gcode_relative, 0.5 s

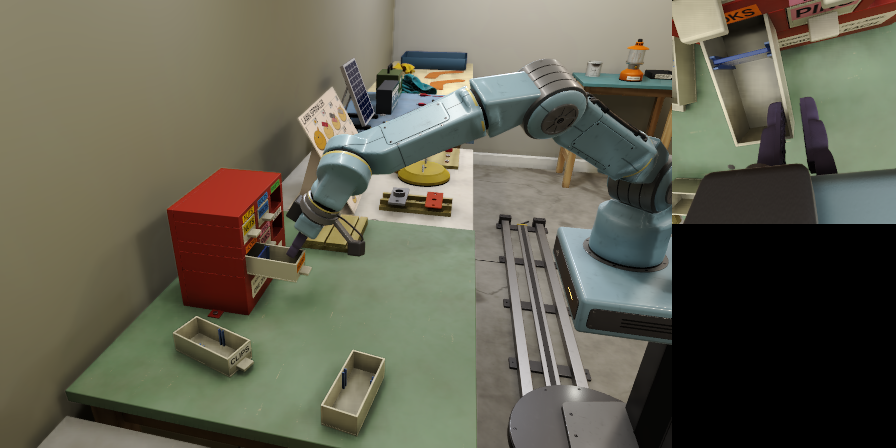R 711 343 115, 50 0 -87, -1 -100 0, 14. Base. Camera 449 1073 552, 22 -87 -45, -97 -24 -1

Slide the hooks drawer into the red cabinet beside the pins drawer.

G91 G1 X-32.8 Y18.6 Z16.4 A-0.1 B2.9 C0.4 S14.6
